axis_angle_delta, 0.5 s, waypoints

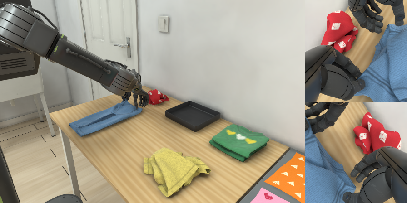R 580 -20 798, -9 -3 -100, 93 34 -10, 26, tips 12 20 104, 18 59 105, 3 59 105, -11 60 102, -23 61 92. L 564 95 802, -4 1 -100, -92 40 4, 0, tips 15 -38 102, 17 -51 106, 4 -48 105, -11 -43 102, -23 -45 92. Base. Camera -44 -885 1311, 58 70 -42, 77 -64 -1

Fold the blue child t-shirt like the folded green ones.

right position: 0.5 0.1 -1.7; rotation: -0.18 0.30 -0.94 1.5; gripper: 4.0; thumb: 0.0 -0.7 0.0; index: 0.0 0.6 0.0; middle: 0.0 0.7 0.0; ring: 0.0 0.6 0.0; little: 0.0 0.7 0.0
left thumb: 0.0 -1.5 -0.7; index: 0.0 1.4 -0.5; middle: 0.0 0.5 -0.2; ring: 0.0 -0.1 0.0; little: 0.0 0.0 0.0
base: 0.0 0.0 0.0
